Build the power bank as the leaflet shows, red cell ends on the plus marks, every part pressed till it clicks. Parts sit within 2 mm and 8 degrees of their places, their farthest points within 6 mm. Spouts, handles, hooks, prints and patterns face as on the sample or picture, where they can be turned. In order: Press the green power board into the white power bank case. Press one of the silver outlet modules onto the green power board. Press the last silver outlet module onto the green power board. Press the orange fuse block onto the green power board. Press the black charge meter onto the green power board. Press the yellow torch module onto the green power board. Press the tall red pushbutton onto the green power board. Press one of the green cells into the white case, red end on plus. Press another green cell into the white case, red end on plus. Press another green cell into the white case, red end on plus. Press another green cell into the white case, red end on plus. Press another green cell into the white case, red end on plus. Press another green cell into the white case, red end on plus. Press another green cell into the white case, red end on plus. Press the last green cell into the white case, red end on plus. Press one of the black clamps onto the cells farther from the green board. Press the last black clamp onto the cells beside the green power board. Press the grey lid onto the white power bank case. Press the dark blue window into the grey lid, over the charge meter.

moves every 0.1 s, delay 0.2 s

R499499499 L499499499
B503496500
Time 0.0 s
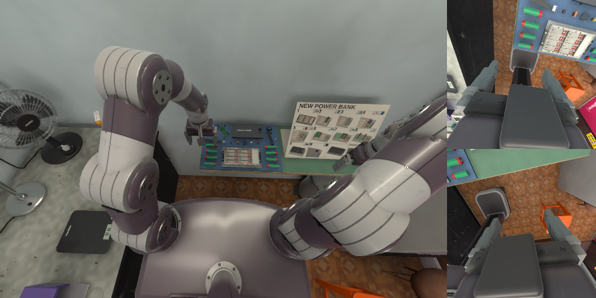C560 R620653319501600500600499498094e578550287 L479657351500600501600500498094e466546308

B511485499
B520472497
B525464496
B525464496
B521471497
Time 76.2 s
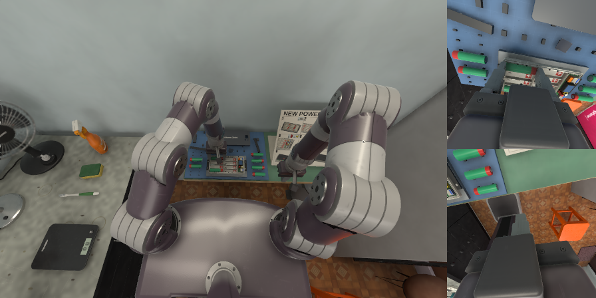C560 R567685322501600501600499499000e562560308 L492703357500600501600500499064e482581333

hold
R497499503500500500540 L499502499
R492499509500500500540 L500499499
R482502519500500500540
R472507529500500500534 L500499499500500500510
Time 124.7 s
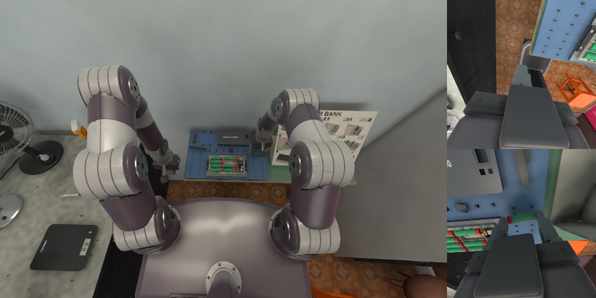C560 R544698364500600501599500513064e545581328 L442688330500600501600500499000e444562320

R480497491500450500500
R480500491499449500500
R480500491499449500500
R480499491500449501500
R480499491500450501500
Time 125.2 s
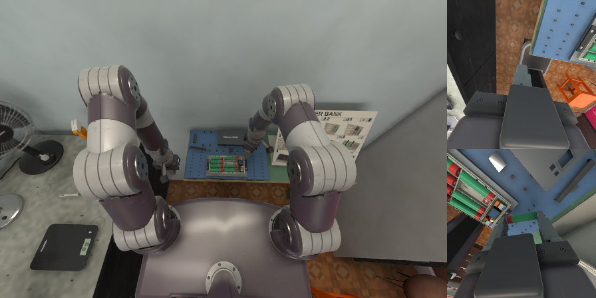C560 R534694360501600501554499584064e539576325 L442688330500600501600500499000e444562320

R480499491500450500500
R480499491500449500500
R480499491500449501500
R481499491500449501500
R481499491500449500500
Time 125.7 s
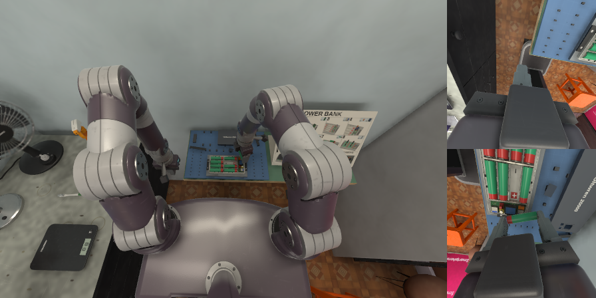C560 R523694356501600501461500592064e531576323 L442688330500600501600500499000e444562320

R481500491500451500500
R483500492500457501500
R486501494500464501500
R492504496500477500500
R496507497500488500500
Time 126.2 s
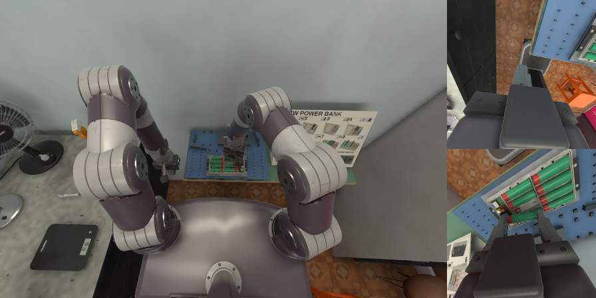C560 R512694351500600501403500525064e525575321 L442688330500600501600500499000e444562320

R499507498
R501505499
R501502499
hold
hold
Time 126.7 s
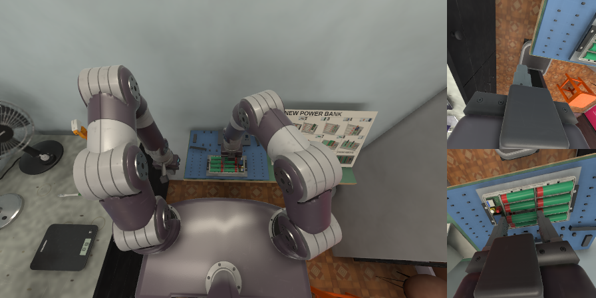C560 R509698350500600501400500502064e522578321 L442688330500600501600500499000e444562320

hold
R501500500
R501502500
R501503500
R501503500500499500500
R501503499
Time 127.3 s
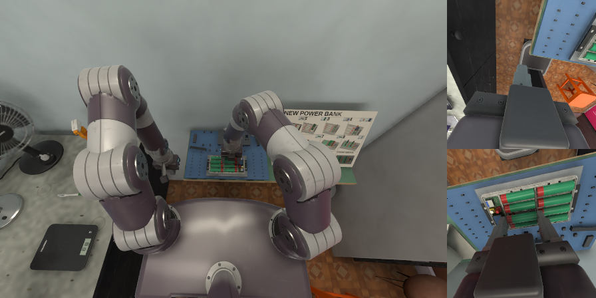C560 R509699351500600501400500502064e522579321 L442688330500600501600500499000e444562320

R501502499
R501501499500500501510
R501501499500500501505
hold
hold
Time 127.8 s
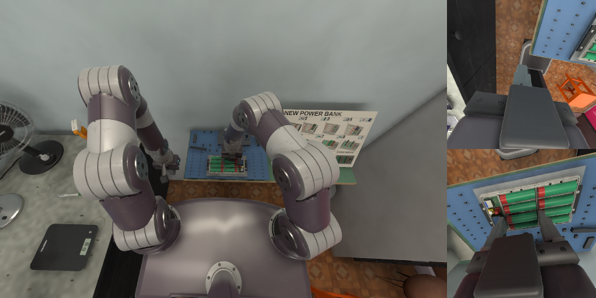C560 R510700351499600500400499501074e522580322 L442688330500600501600500499000e444562320

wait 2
R500499499
R500496499
R500493499
R501494499
hold
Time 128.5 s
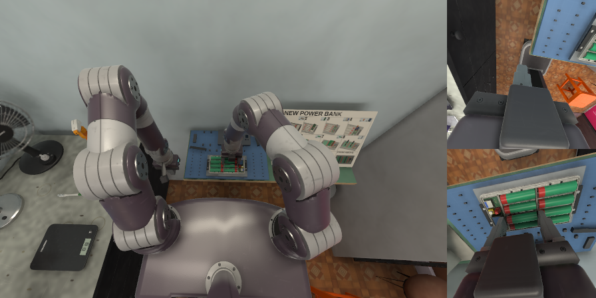C560 R510700351499600501400499501069e522580322 L442688330500600501600500499000e444562320

hold
R500500499500500500475
hold
hold
R501499499
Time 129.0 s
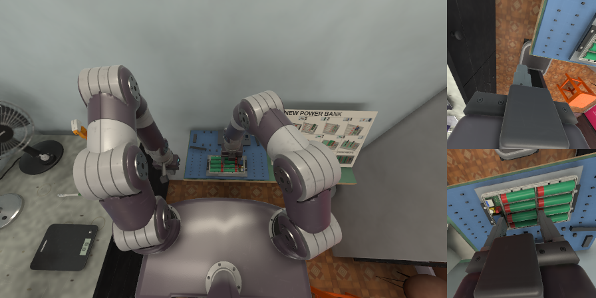C560 R509698351499600500400499501054e523579322 L442688330500600501600500499000e444562320

hold
R501501499
R501503499
R501504499
R501504499
R501506499
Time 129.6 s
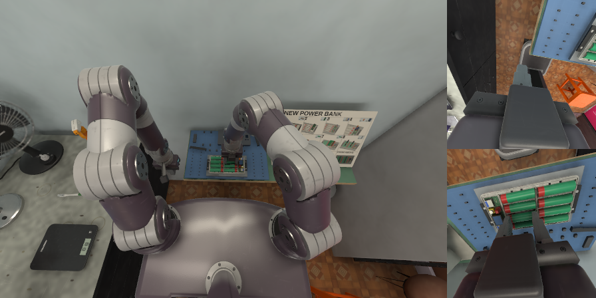C560 R510699351499600501400499501044e522580322 L442688330500600501600500499000e444562320

R501507498
R501509498
R501508498
R501506497
R501506497500500500500
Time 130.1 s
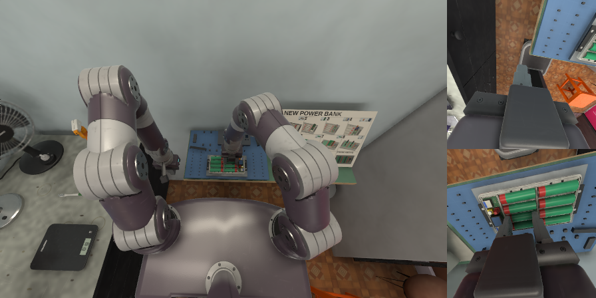C560 R510701352500600501400500501044e522581323 L442688330500600501600500499000e444562321

hold
hold
R501503497 L502499502500498500522
R501499497 L504499506500494500500
R501496497 L507499511500488500500
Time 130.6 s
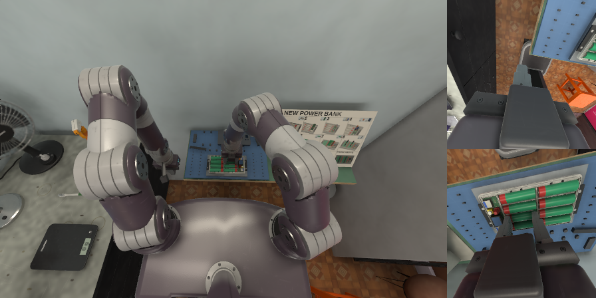C560 R510701352500600501400500501044e522581323 L443688331500600501600500500006e445562321

R501494498500501500500 L510499517500483500500
R501493499 L512499519500481500500
R503491498500503500500 L511499518500482500500
R505488497500506500500 L510500516500483500500
R505487496500508500500 L509500515501484499500
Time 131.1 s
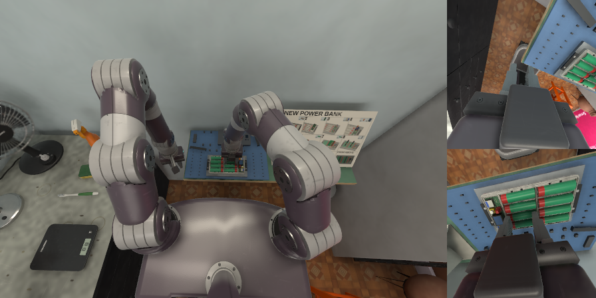C560 R510699351500600501400500502044e522579322 L447688339499600501596500526022e448562326

R505487496500508500500 L509499515501485499500
R505487497500508500500 L509499516500485500500
R508486496500512500500 L511500520500481500500
R518480490500527500500 L518503532500470500500
R528476485500543500500 L523507542500459500500
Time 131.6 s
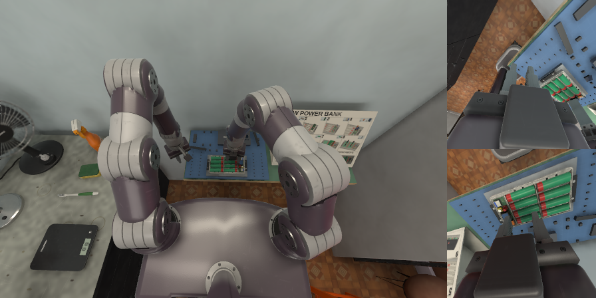C560 R513692349500600501402500518044e525573319 L452688348500600500584500554022e452563329

R533482483499551500500 L525515544501457500500
R535492482499553500500 L523523541501461500500
R535497482500553500500 L517526530501470500500
R534499482500553499500 L510524519501481500500
R533500482499554499500 L504516509501491500500
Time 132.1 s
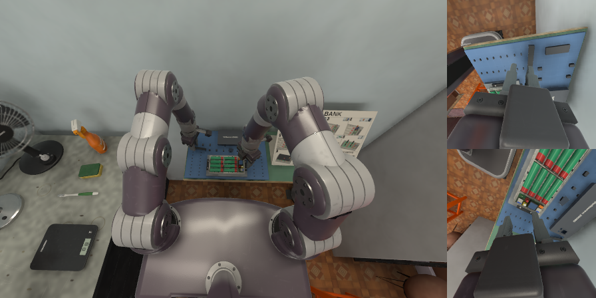C560 R528684342499600501448499585044e534563314 L463696370500600500529500596022e460575337

R533499482499554500500 L501508502
R534499481500554500500
R535500482500554499500 L500500498
R534500482499553499500
R533500482499553500500
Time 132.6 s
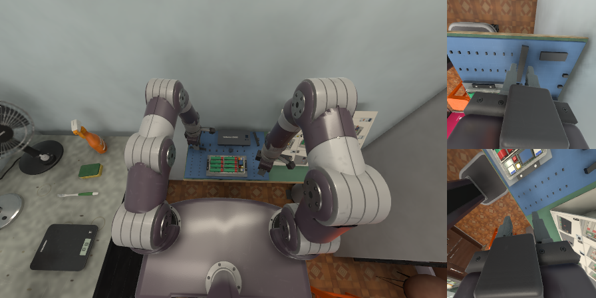C560 R546684332499600501545499589044e546560311 L465702374500600500516500599022e462584340

R533500483500552500500e523498491
R531500484500548499500e521500490
R524499486499538499500
R516499491499526499500
R509500495500514499500
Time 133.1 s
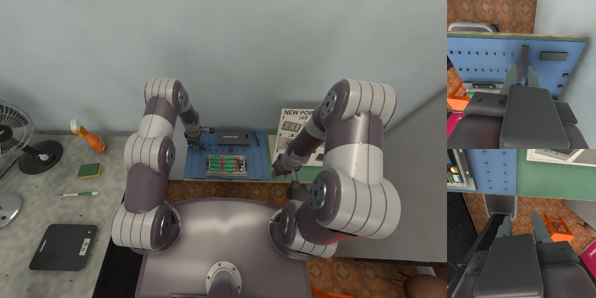C560 R565683323500600501599500511044e560558306 L465701374500600501517499599022e461583340

hold
hold
R500499499500500500500
R500499499
hold
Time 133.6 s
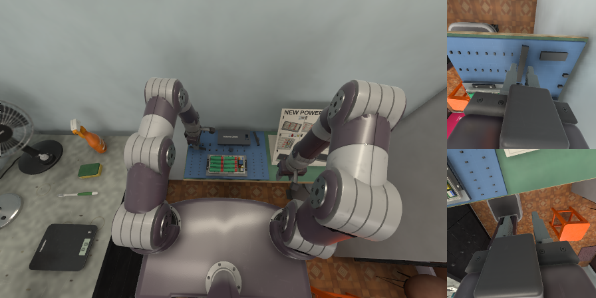C560 R567683322500600501600500498044e562558305 L465701374500600501517499599022e462583340

L500500499
L500502499
L500504499
L499506499
L499507499
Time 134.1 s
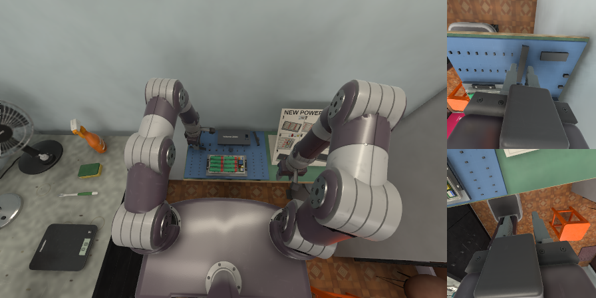C560 R567683322500600501600500498044e562558305 L465702374500600501517499599022e462583340

L500506499
L500504499
L500502499
L500500499501499500489
hold
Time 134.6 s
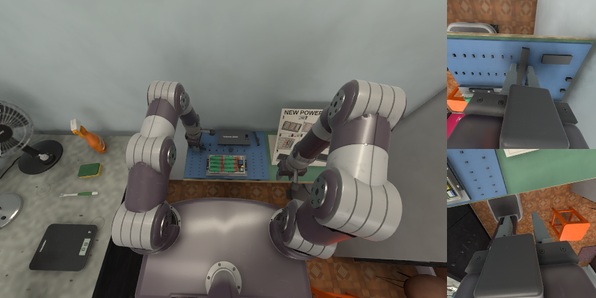C560 R567683322500600501600500498044e562558305 L465706374500600500517500599022e462586341

hold
hold
L499499499500501500493
L500495499
L501490498500502500500
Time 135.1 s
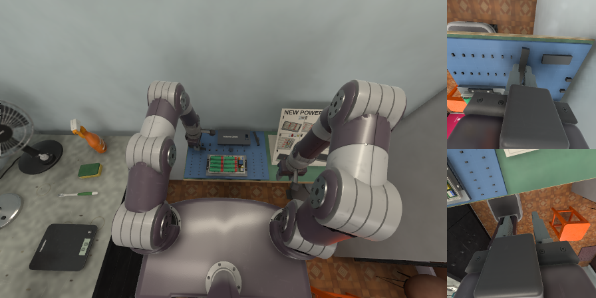C560 R567683322500600501600500498044e562558305 L465706374500600501516499599013e462586341

L506481493500510500500
L513475486500520500500
L521479478499532500500
L528487472499542500500
L532493469499548500500
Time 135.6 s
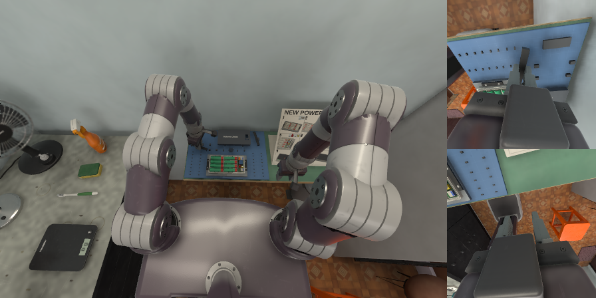C560 R567683322500600501600500498044e562558305 L469697370500600502537498593013e464579338

L533497467499551500500
L532499468499550499500
L529500471500545499500
L522500477500535499500
L514501484500523500500
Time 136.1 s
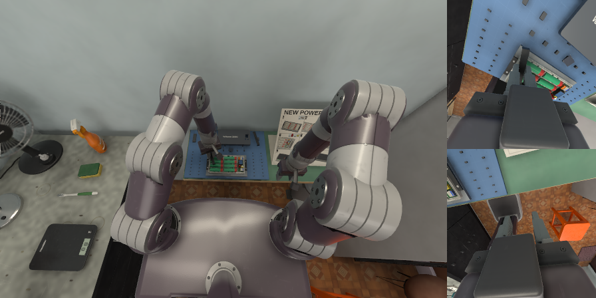C560 R567683322500600501600500498044e561558306 L486695354500600501596500528013e477572331

L507503492500511500500
L502504497
L499503499
L499502500500500500500
hold
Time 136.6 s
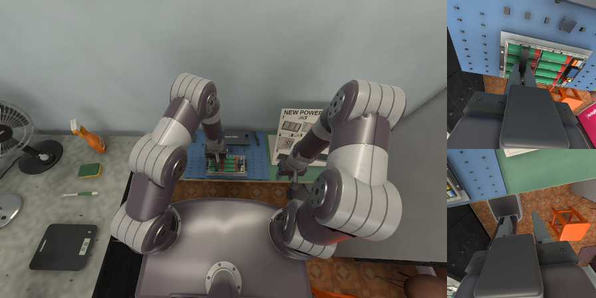C560 R567683322500600501600500498044e562558306 L492696348500600501600500499013e483573328

hold
hold
L499500499
L499502499
L499503499
L499503499
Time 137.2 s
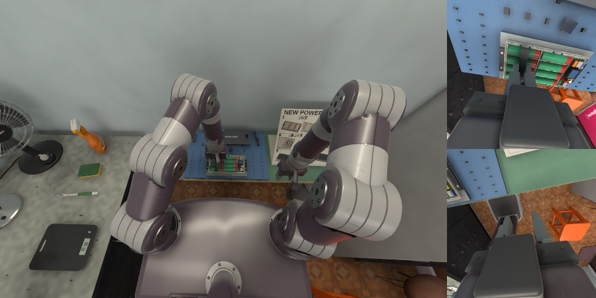C560 R567683322500600501600500498044e562558306 L492697348500600501600500499013e483573329

L499503499500501499500
L499503498
L499502498500500500500
L500501499500500500510
L500501499500500500506
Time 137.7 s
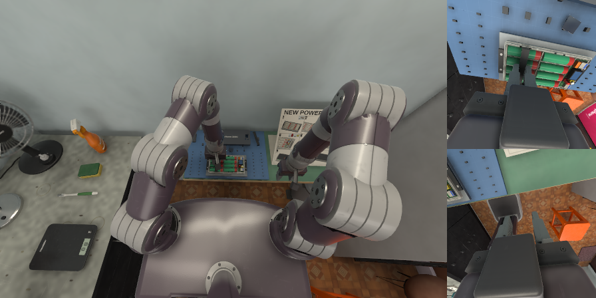C560 R567683322500600501600500498044e562558306 L492699348501600501600499499013e483575330

hold
hold
L499498500
L499496500
L499494499
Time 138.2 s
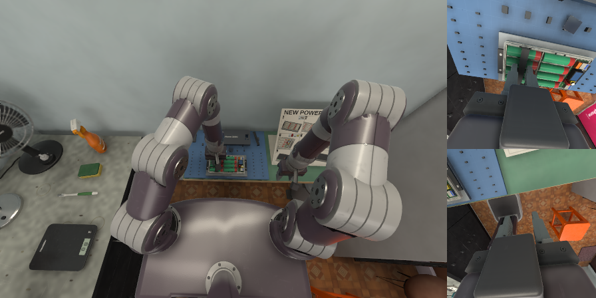C560 R567683322500600501600500498044e562558306 L492700348501600501600499499019e483576330

hold
hold
L500499499500500500481
hold
L499499499
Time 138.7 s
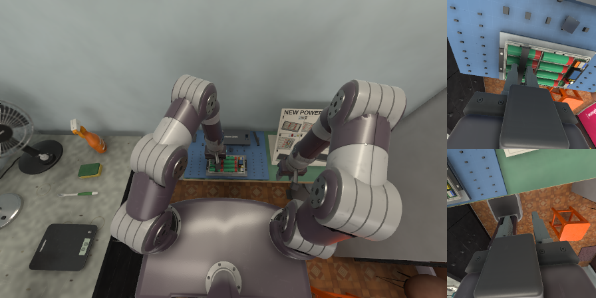C560 R567683322500600501600500498044e562558306 L492698348501600501600499499019e483574329

hold
hold
L499500499
L500502499
L500505499
L499506499
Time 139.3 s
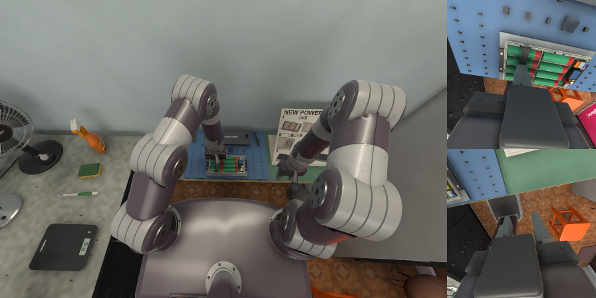C560 R567683322500600501600500498044e562558306 L492699348501600501600499499000e483575329

L499508499
L499511499
hold
hold
hold
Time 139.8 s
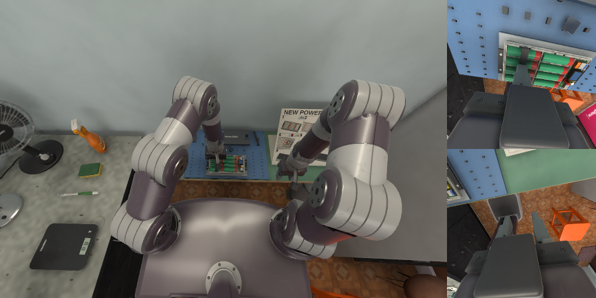C560 R567683323500600501600500498044e562558307 L492700349501600501600499499000e483576331

R497499503500500500478 L499505499
R494499507500499500500 L499500499
R488499517500498500500 L498495498
R480499526500497500500 L496490498
R475498536500496500500 L487479495
R473498543500496500500 L476471490
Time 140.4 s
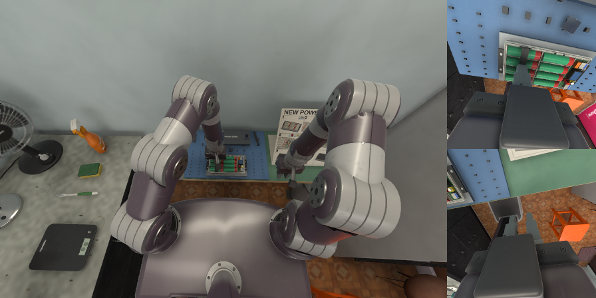C560 R564683326500600501600500500022e559558307 L491699348501600501600499499000e483575329

R474499547500496500500 L461475485
R476500550501495500500 L448482481
R480500552501495501500 L442491479
R485502553501495501500 L441497478
R489509554501495500500 L442500478
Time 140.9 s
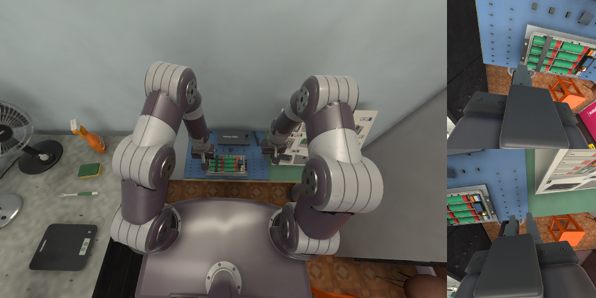C560 R551683350501600500600499508022e550564318 L476687342501600501600499499000e471563326

R493517554501495500500 L446500478
R497524553501496501500 L457500482
R500528549501496501500 L469499489
R502528536 L484498495
R503526523502498500500 L494498498
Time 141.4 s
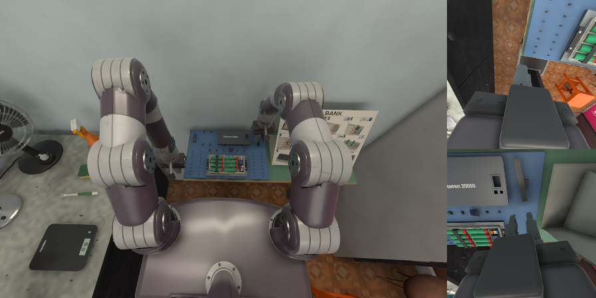C560 R546690379500600499599500516022e547581332 L447687331501600501600499499000e448561325

R503518511 Le503502482
R502509503 Le504502483
Le504502484
R500500500 Le504502484
R500500500 Le504502484
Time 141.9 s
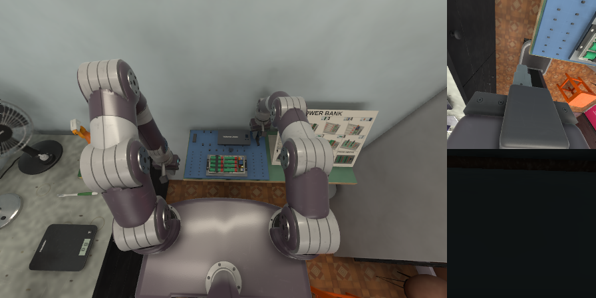C560 R546701390500600500598500519022e547597338 L442687330500600501600500499000e443560323

Le504502484
Le504502484
Le504502484
Le504502485
L501499499
Le504502486
Le504502486
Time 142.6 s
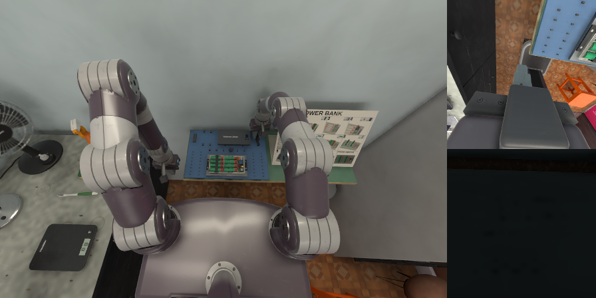C560 R547701390500600501598500519022e547597338 L442687330500600501600500499000e444560323

Le503503486
Le503503486
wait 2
R500501498
R501503498
R501506498
R501507498
R500507498
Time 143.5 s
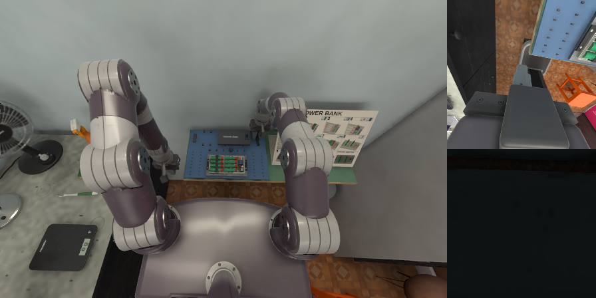C560 R547702390500600500598500519022e547598338 L443687330500600501600500499000e444560323

R500505499
hold
R500499499500500500490
hold
hold
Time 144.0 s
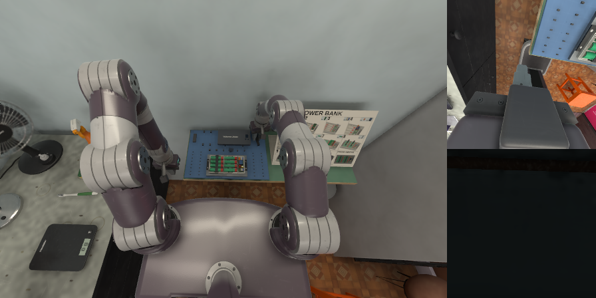C560 R547705390500600500598500519022e547601339 L443687330500600501600500499000e444560323

hold
R500499499500500500493
R500496499
R500491499
R498483497
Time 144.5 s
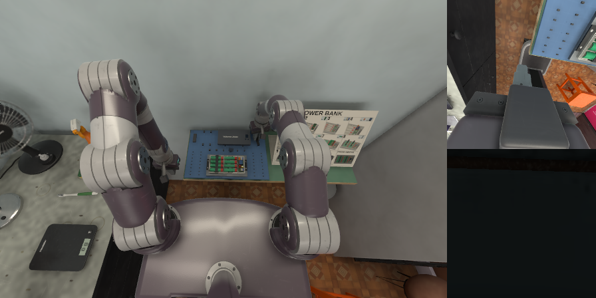C560 R547705390500600500598500519013e547601339 L443687330500600501600500499000e444560323

R495476493
R488477485500502500500
R479483474500504500500
R470490465500505500500
R465496459499505500500
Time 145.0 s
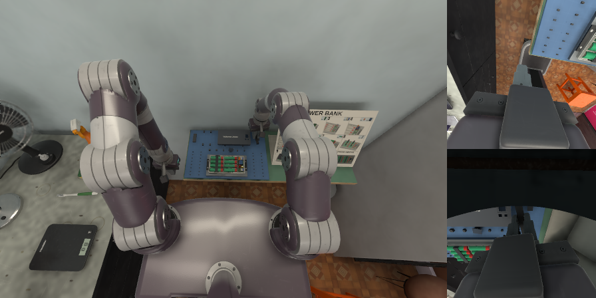C560 R543696386500600501599500517013e545591336 L443687330500600501600500499000e444560323

R462499456499506500500
R462500455499506501500
R462500455499506501500
R464500457499506501500
R469500462500506500500
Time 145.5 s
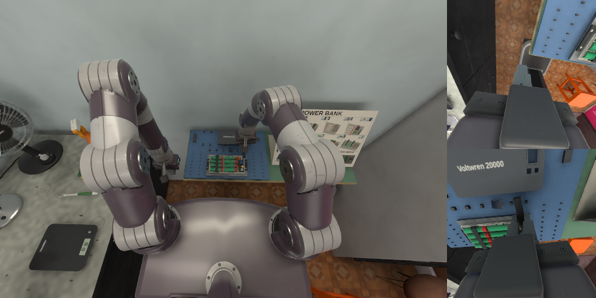C560 R523694364500600501600500507013e534579327 L443687330500600501600500499000e444560323

R475501469500505500500
R484504481
R492506490499501501500
R498506496
R500503499
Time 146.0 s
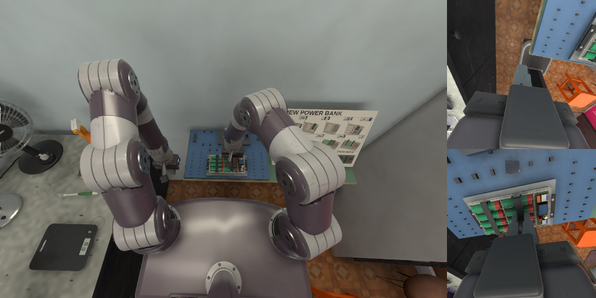C560 R510696348500600501600500498013e523576320 L443687330500600501600500499000e444560323

R500501499
hold
hold
R501499499
hold
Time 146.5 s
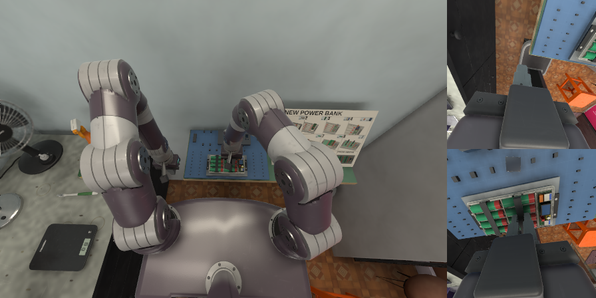C560 R509697348500600501600500498013e522577320 L443687330500600501600500499000e444560323

R501500499
R501501499
R501502499
R501503500
R501503500
R500503499
R500502499
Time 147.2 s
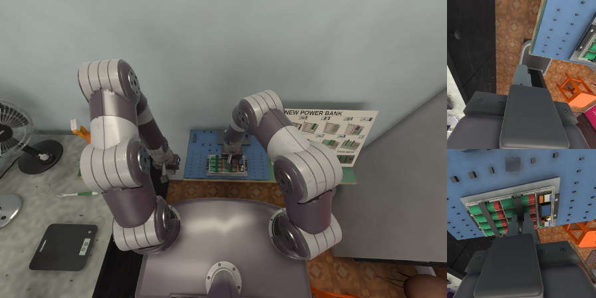C560 R510698348500600501600500498013e522578321 L443687330500600501600500499000e444560323

R501501499500500500510
R501500499500500500506
hold
hold
hold
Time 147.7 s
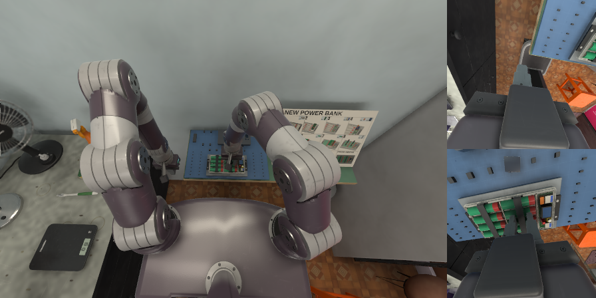C560 R510700348500600500600500498018e522579321 L443687330500600501600500499000e444560323

R500496499
R500494499
R501495499
R501498499
hold
R501500499500500500481
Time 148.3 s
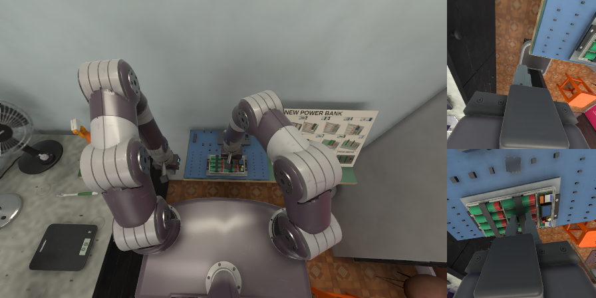C560 R509698348500600501600500498019e522578321 L443687330500600501600500499000e444560323

hold
hold
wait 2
R500500499
R500502499
R501504499
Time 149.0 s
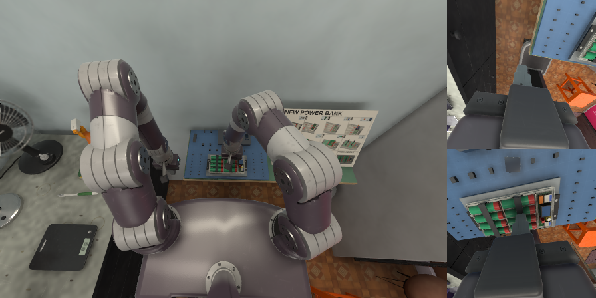C560 R510698348500600500600500498000e522578321 L443687330500600501600500499000e444560323

R501506499
R501508499
R501511499
L501500500
hold
